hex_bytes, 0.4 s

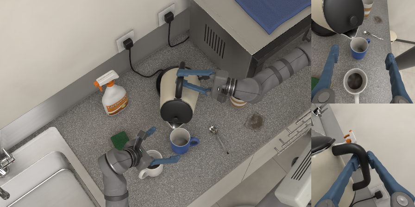R 18 1308 751, -97 -4 23, 12 -92 38, 19. L -45 1423 541, 62 62 48, 61 0 -79, 124. Camera 1603, -5 89 44, 100 5 0

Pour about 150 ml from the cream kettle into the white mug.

8647F87F1802824776FFF800800800800800800000
